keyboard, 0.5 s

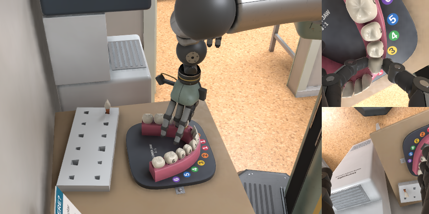R 154 519 1007, 0 100 0, -12 0 -99, 126, tips 0 -75 145, 23 74 147, 0 74 147, -23 74 147. L 80 716 819, -2 100 -1, 55 2 84, 15, tips 0 17 144, 23 -77 145, 0 -16 146, -23 -84 143. Camera 790, 1 63 78, 100 -2 0

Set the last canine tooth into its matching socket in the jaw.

L> f3 x15 thumb 0 3 2 middle 0 -3 3 ring 0 1 1
